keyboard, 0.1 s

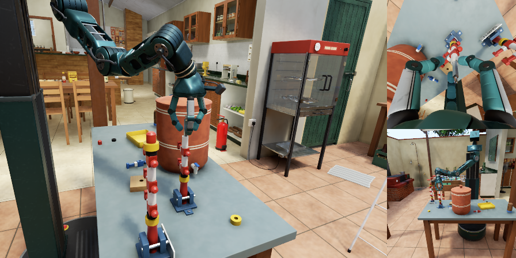R -8 194 638, 1 100 1, -79 1 -61, 33, tips 0 -25 152, 21 12 153, -21 12 152. Base. Camera 456, 1 30 95, 100 -4 0

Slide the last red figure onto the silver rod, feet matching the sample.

> d2 r18 w8 q1 z5 thumb 0 -3 0 index 3 1 0 middle -2 1 0
